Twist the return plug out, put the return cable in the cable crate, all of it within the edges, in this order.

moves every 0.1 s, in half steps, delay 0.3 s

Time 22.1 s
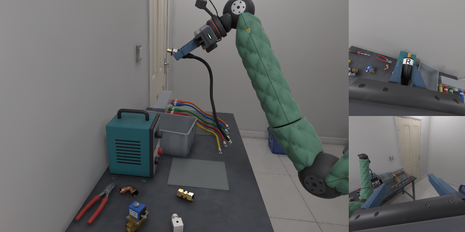C522 R725486409433514573572487569110e878519347 L499522434420560506504496600024e600588373

L426490580499492502500
L426496580502492501500e475424543
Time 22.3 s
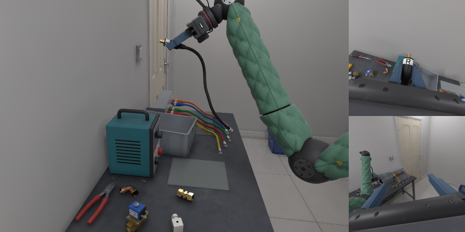C522 R725486409433514573572487569110e878519347 L492517440419559501501499600024e594581378

L426496580504492501500e475416547
L431496577502492501500e476410545
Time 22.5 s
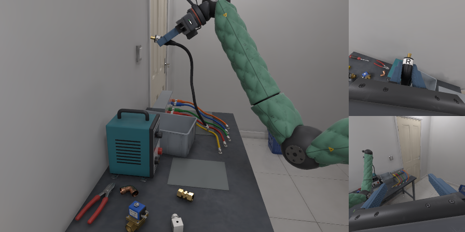C522 R725486410433514573572487569110e878519347 L484516449419558497497501600024e589573382

L437498571502494501500
L444498562502496501500
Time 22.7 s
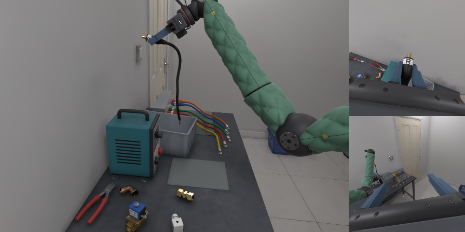C522 R725486409433514573572487569110e878519347 L478516455419558495494501600024e586565386

L450498554502496501500
L461496547502496501500
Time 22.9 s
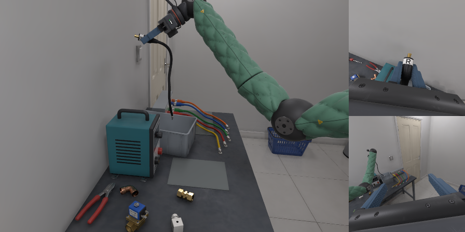C522 R725486409433514573572487569110e879519347 L469516465419558491489501599024e583556390

L470496537
L482498526504498501500
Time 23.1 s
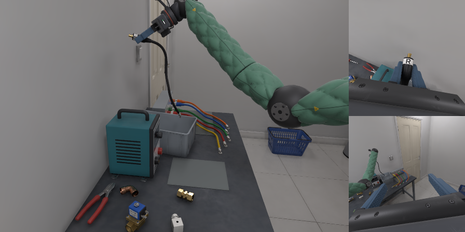C522 R725486410433514573572487569110e879519346 L464516470419558490488501599024e580548393

L487496515
L496496507
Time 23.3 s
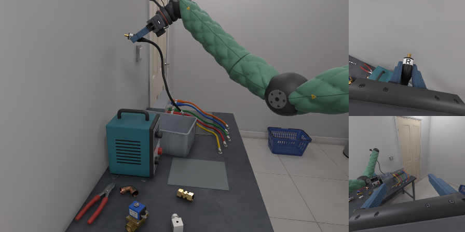C522 R725486409433514573572487569110e879519346 L458516476419558488485501599024e577540395

hold
hold
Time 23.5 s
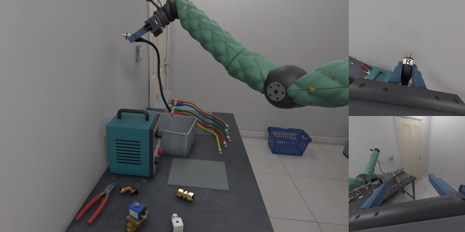C522 R725486409433514573572487569110e879519346 L456516479419557487485500599024e576535396

L505496497501500498500
hold
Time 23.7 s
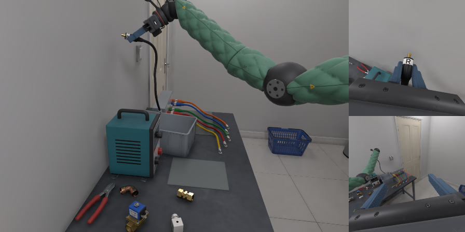C522 R725486409433514573572487569110e879519346 L455516480419557488485500599024e576533397

hold
hold
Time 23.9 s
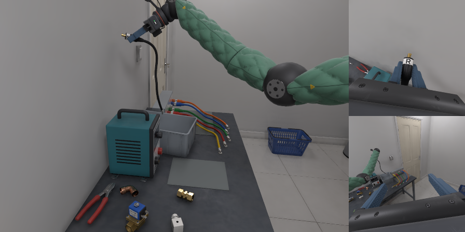C522 R725486409433514573572487569110e879519346 L456516480419557488485500599024e576534397

hold
hold
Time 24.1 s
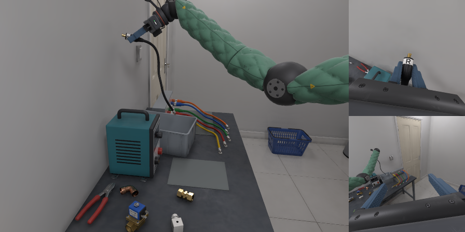C522 R725486409433514573572487569110e879519346 L456516480419558488485500599024e576533397

hold
hold
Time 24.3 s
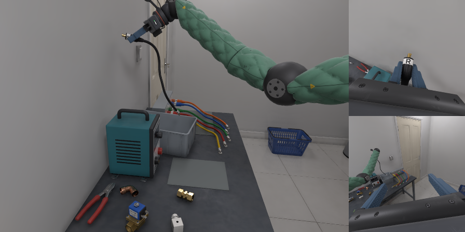C522 R725486409433514573572487569110e879519346 L456516480419558488485500599024e576533397

hold
hold
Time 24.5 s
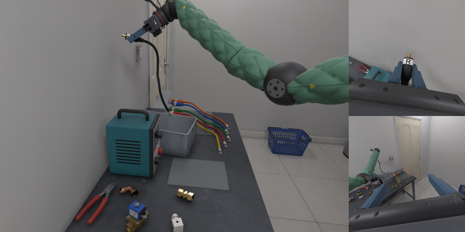C522 R725486409433514573572487569110e879519346 L456516480419558488485500599024e576533397

hold
hold
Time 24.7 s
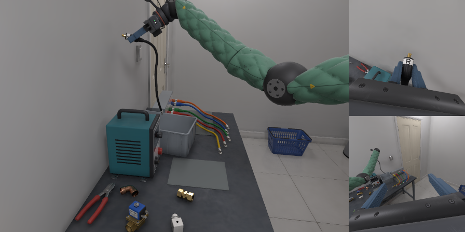C522 R725486409433514573572487569110e879519346 L456516480419558488485500599024e576533397

hold
hold
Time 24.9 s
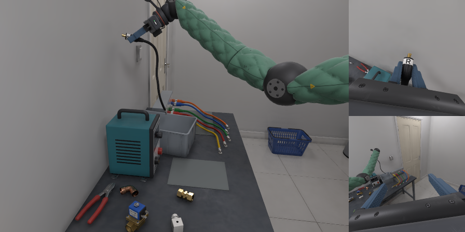C522 R725486409433514573572487569110e879519346 L456516480419558488485500599024e576533397

hold
hold
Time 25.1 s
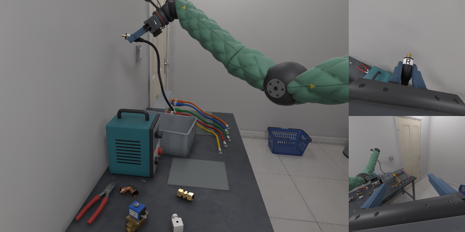C522 R725486409433514573572487569110e879519346 L456516480419558488485500599024e576533397

hold
hold
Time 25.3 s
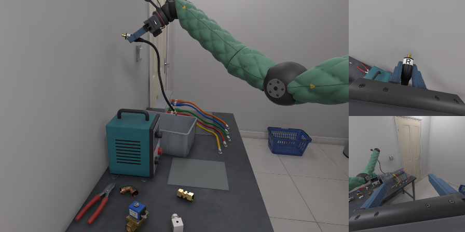C522 R725486409433514573572487569110e879519346 L456516480419558488485500599024e576533397

hold
hold
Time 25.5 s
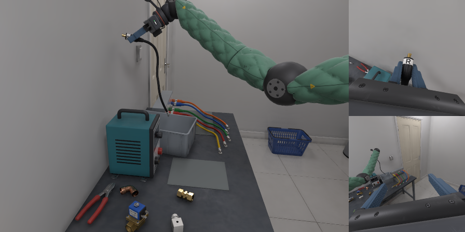C522 R725486409433514573572487569110e879519346 L456516480419558488485500599024e576533397

hold
hold
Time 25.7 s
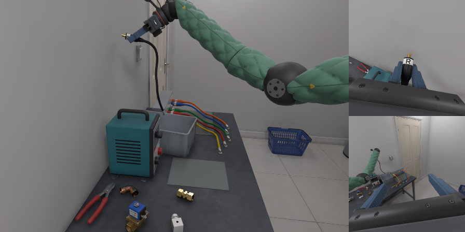C522 R725486409433514573572487569110e879519346 L456516480419558488485500599024e576533397

hold
hold
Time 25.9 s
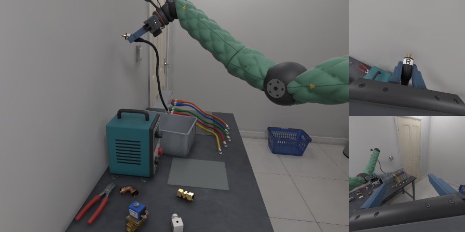C522 R725486409433514573572487569110e879519346 L456516480419558488485500599024e576533397

hold
hold
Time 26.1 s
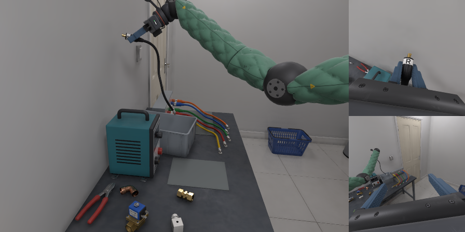C522 R725486409433514573572487569110e879519346 L456516480419558488485500599024e576533397

hold
hold
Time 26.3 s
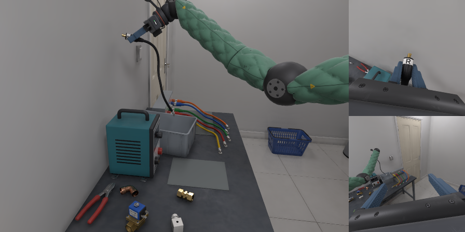C522 R725486409433514573572487569110e879519346 L456516480419558488485500599024e576533397

hold
hold
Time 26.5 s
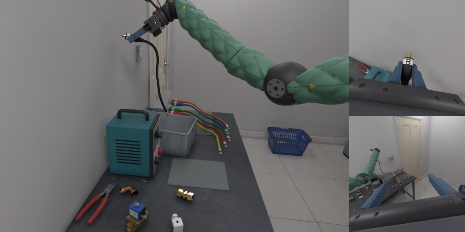C522 R725486409433514573572487569110e879519346 L456516480419558488485500599024e576533397

hold
hold
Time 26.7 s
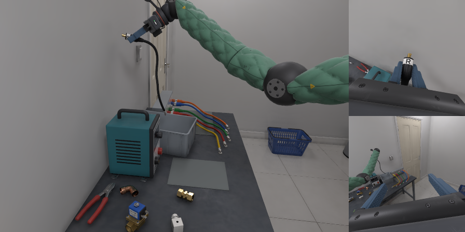C522 R725486409433514573572487569110e879519346 L456516480419558488485500599024e576533397

hold
hold
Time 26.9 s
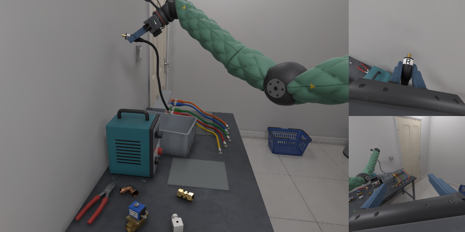C522 R725486409433514573572487569110e879519346 L456516480419558488485500599024e576533397

hold
hold
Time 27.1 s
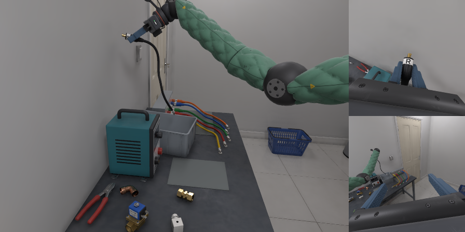C522 R725486409433514573572487569110e879519346 L456516480419558488485500599024e576533397

hold
hold
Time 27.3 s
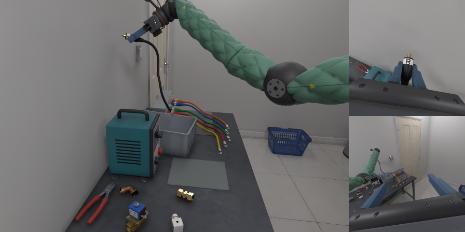C522 R725486409433514573572487569110e879519346 L456516480419558488485500599024e576533397

hold
hold
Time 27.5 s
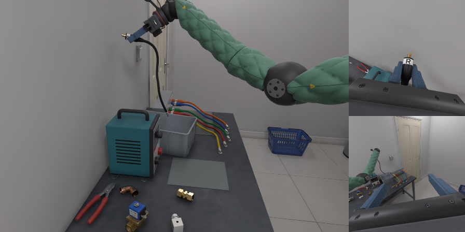C522 R725486409433514573572487569110e879519346 L456516480419558488485500599024e576533397

hold
hold
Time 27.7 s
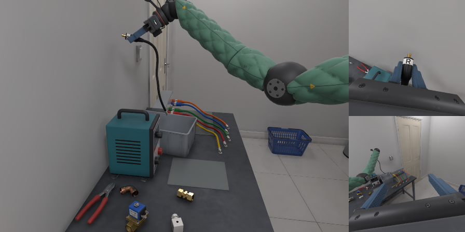C522 R725486409433514573572487569110e879519346 L456516480419558488485500599024e576533397

hold
hold
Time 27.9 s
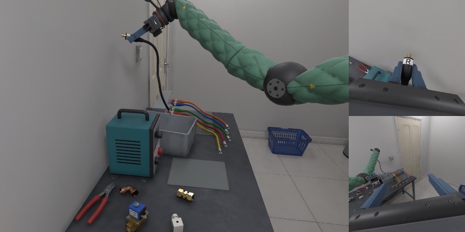C522 R725486409433514573572487569110e879519346 L456516480419558488485500599024e576533397

hold
hold
